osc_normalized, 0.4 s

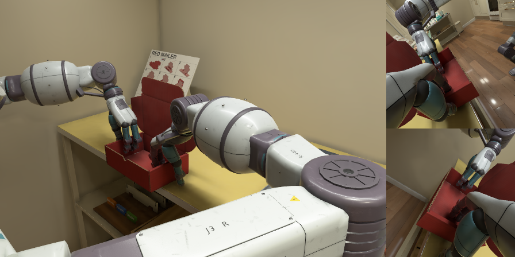R 687 118 875, 10 -5 -99, 12 99 -4, 88, tips 21 4 154, 30 113 154, 6 111 155. L 680 335 891, 0 -1 -100, -1 100 -1, 7, tips 21 -47 153, 30 -74 154, 5 -75 153. Base. Camera 141 -510 1377, 66 64 -40, 70 -72 0

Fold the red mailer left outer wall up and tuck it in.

[0.000, 0.000, 0.000, 0.000, 0.000, 0.000, -0.22, 0.000, 0.000, 0.000, 0.000, -0.006, 0.000, 0.000, 0.000, 0.000, 0.005, 0.009, 0.194, -0.272, -0.002, 0.006, 0.60, -0.001, 0.083, 0.002, 0.001, -0.054, 0.005, 0.000, -0.049, 0.005, 0.000, 0.000, 0.000]
